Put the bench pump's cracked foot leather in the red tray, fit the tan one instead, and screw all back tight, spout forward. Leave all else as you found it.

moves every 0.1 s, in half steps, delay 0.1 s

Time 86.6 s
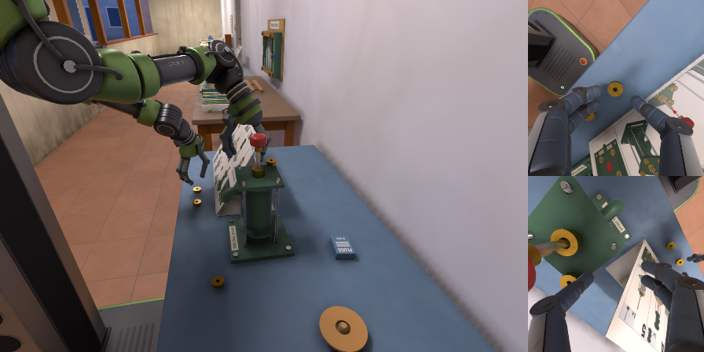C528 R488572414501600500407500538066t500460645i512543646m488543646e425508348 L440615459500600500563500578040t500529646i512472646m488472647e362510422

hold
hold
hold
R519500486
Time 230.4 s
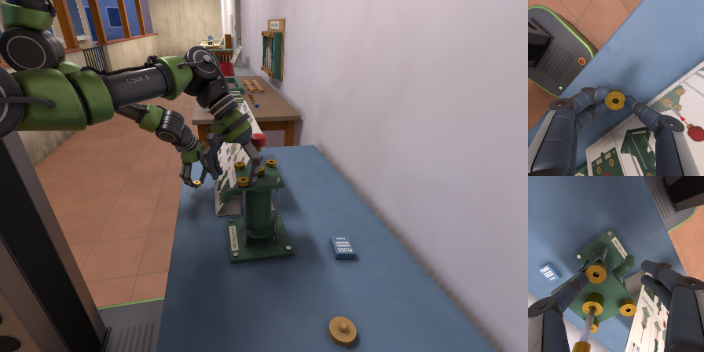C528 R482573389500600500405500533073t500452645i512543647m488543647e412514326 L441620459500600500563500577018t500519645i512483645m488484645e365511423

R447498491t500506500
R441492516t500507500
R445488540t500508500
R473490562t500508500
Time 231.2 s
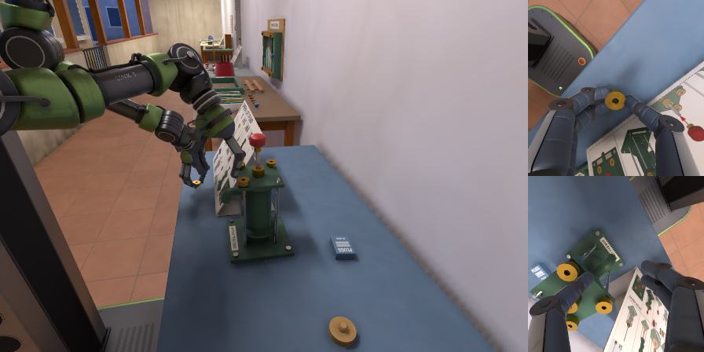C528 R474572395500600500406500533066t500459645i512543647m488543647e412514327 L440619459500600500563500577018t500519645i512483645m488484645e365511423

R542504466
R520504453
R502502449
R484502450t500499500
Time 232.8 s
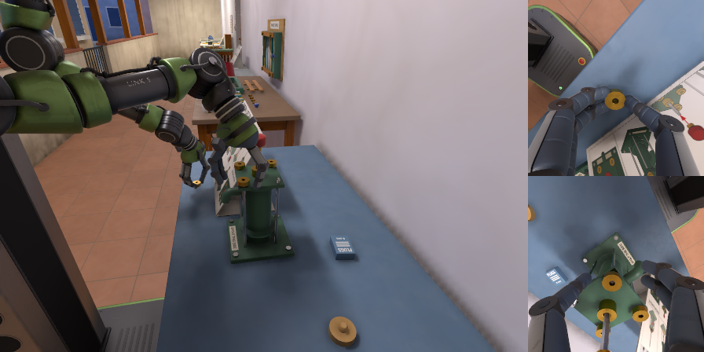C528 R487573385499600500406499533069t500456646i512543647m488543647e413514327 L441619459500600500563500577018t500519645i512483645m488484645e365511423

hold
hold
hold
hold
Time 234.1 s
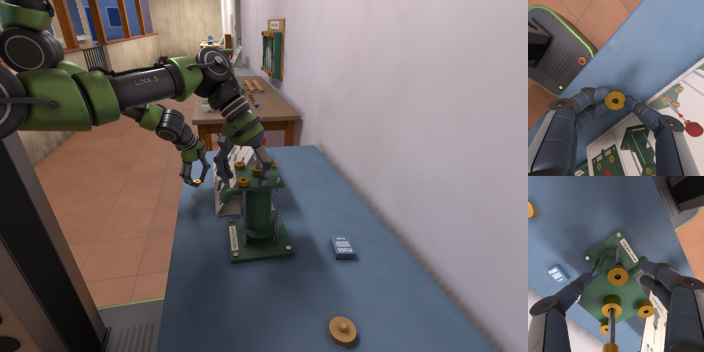C528 R489573386500600500406500534062t500460646i512539647m488539647e414514328 L442616459500600500563500578018t500519645i512483645m488484645e364511423

R499440496500516500500t500505499i500496500m500496500 L579368465500490500500
R496450481t500516496i500488498m500488498 L595366455500490500500
R492472460500504500500t500504499i500497499m500497499 L605370446500488500500
R485512427500498500500t500513497i500489498m500489498 L609374439500488500500
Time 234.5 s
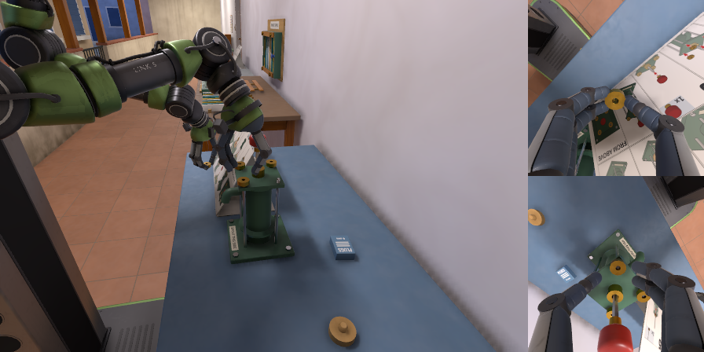C528 R489564384500600500408500540035t500475644i512527646m488527646e415513328 L454596454500600501558499581018t500519645i512483645m488484645e363511426

R477544397500496500500t500494502i500502501m500502501 L610376431498488500500
R473562376500494500500i500503501m500503501 L608378424498490500500
R469566367500494500500t500492502 L607380420498490500500
R468564362500494500500 L604384413500488502500
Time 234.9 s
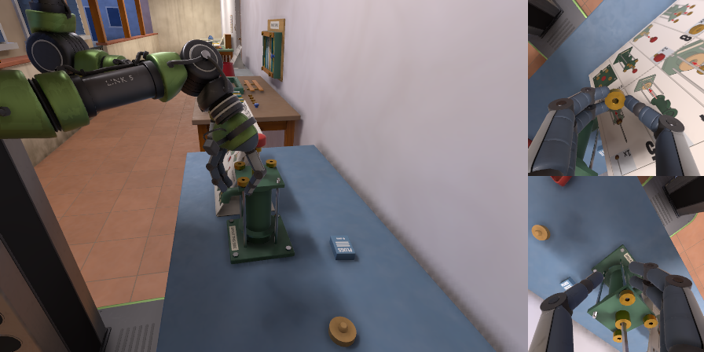C528 R486571369499600500407499538038t500472645i512527646m488527646e406514320 L472576443501600501553499585018t500519645i512483645m488484645e375513431

R467564364498494500500 L603386409500488502500
R469566377498494498500 L600390402500488502500
R474566401498494498500 L595392395498488500500
R481548435 L589398386498490500500
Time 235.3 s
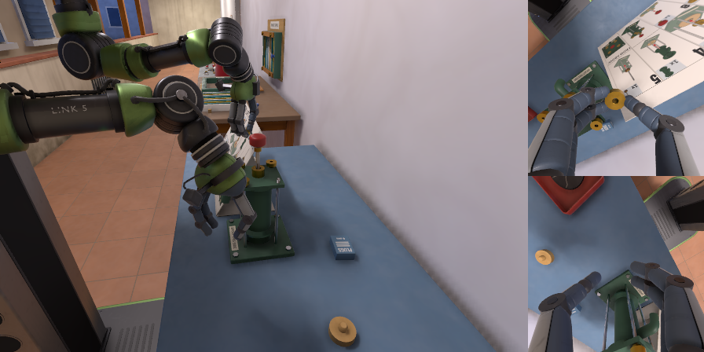C528 R481583346499600500406499534040t500470646i512528646m488528647e390511312 L491556427500600501547499588018t500519645i512483645m488484645e399513428

L585406377498490500500
L577426365500492500500
R497502495 L569454357500492500500
L550510367
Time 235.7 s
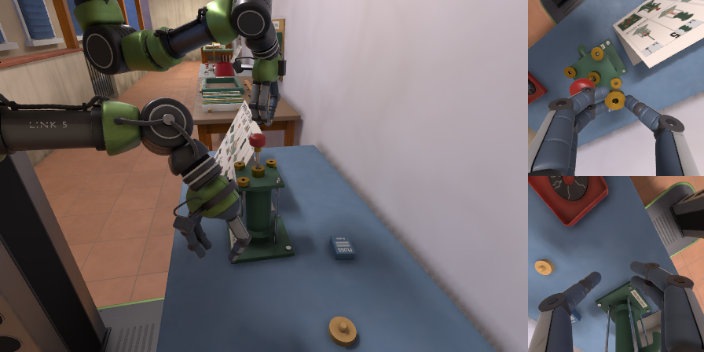C528 R480586341500600500406500533040t500470646i512528646m488528647e387511312 L505544406500600501542499591018t500519645i512483645m488484645e418508419

L532566386
L516602426
L504612460498494500500
L499596485498464500500
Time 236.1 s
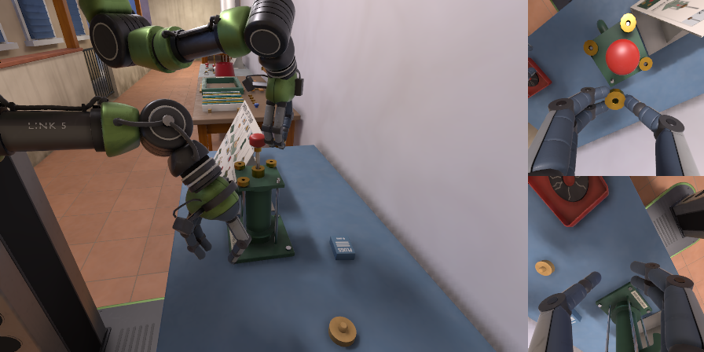C528 R480587341500600500406500534040t500470646i512528646m488528647e387511312 L509554391500600501541499591018t500519645i512483645m488484645e424504413

L496572497498428498500
L498552502498402498500
L497540504500394498500
L495526503500420500500
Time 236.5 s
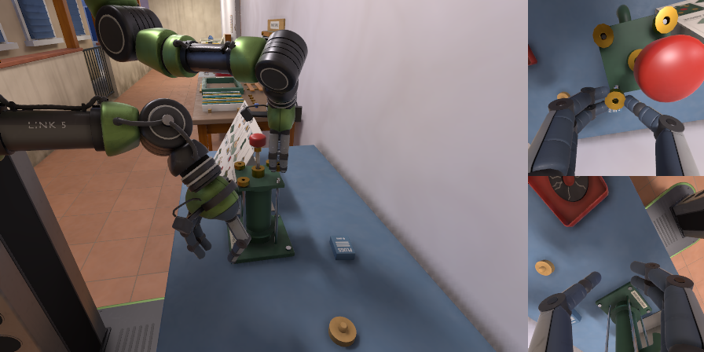C528 R480586341500600500406500534040t500470646i512528646m488528647e387511312 L509566390500600500504500600018t500519645i512483645m488484645e430501410

L495512503502454500500
hold
hold
hold
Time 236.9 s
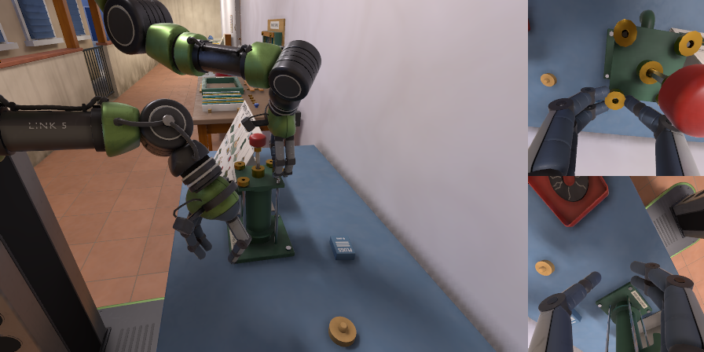C528 R480586341500600500406500534040t500470646i512528646m488528647e387510312 L509569390500600501477499597018t500519645i512483645m488484645e436497408

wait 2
Lt500474488m500519492
L498502502
L498508502
L498516502
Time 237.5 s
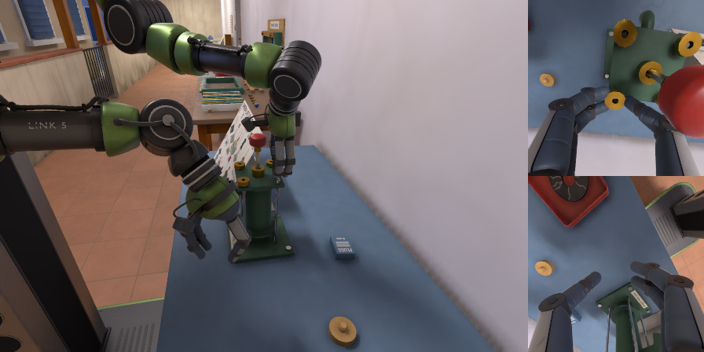C528 R480586341500600500406500534040t500470646i512528646m488528647e387510312 L509569390500600501477499597018t500518645i512483645m488484646e436497408

L498520502
L498518502498522500500
L500512500498564500500
L498506500498602500500
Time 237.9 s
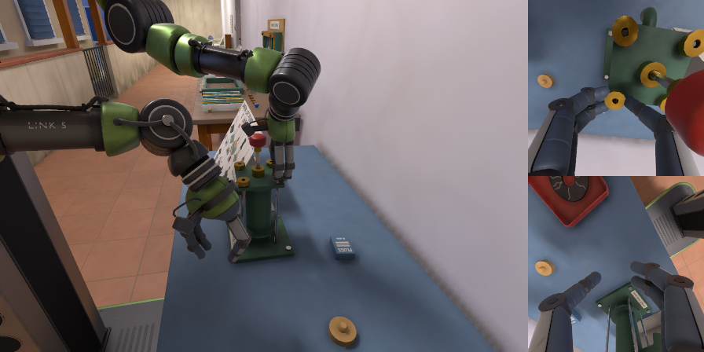C528 R480586341500600500406500534040t500470646i512528646m488528647e387510312 L509572390500600500479500598018t500518645i512483645m488484646e436497408

L498502500500624500500
L498500500500634498500
L498500500502638498500
L498500500500640498500
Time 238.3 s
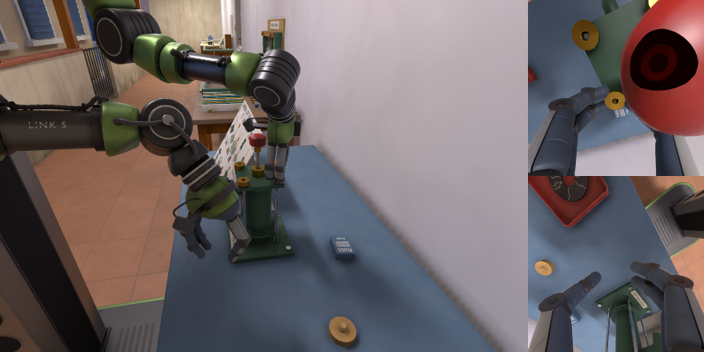C528 R480586341500600500406500534040t500470646i512528646m488528647e387510312 L509573390499600499538501592018t500518645i512483645m488484646e426503411

L498500500500640498500
L498500500501616496500
L498498500501574496500
hold
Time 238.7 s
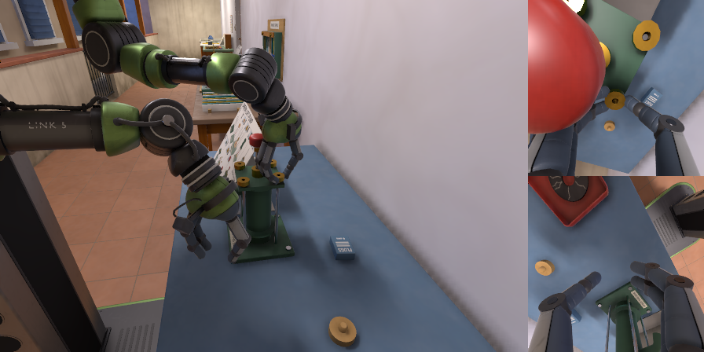C528 R480586341500600500406500534040t500470646i512528646m488528647e387511312 L509573390499600500591501542018t500518645i512483645m488484646e416508418

L500500502
hold
hold
hold
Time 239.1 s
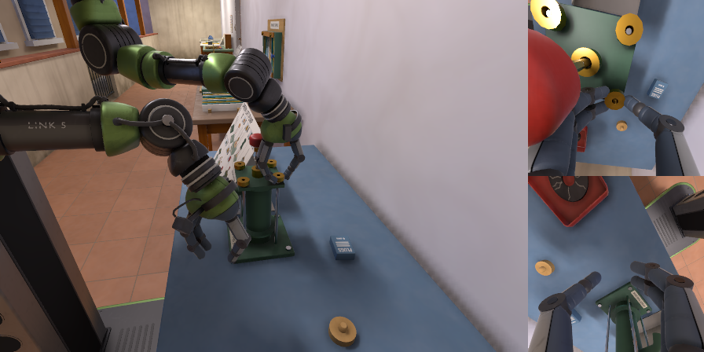C528 R480586341500600500406500534040t500470646i512528646m488528647e387511312 L509573390500600500596500527018t500518645i512483645m488484646e414509419

L500496502t500487495i500511497m500510497
L498492502t500501500i500501500m500501500
L498476502t500502500i500499500m500499500
L496464497500496500500t500502500i500498500m500498500
L483464482500468500500t500503499i500497499m500497499
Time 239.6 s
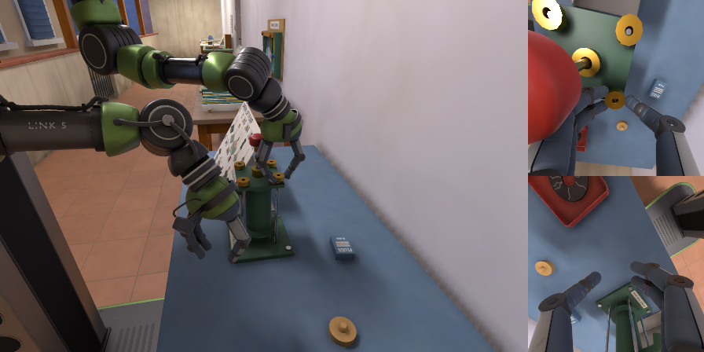C528 R480587341500600500406500534040t500470646i512528646m488528647e387511312 L509572390500600500596500527022t500521645i512481646m488482646e413509419

L469478465500436500500t500508500i500492500m500492500
L457490450500410500500t500516500i500484500m500483500
L452496445500398500500t500520501i500479501m500479501
L453498443500392498500
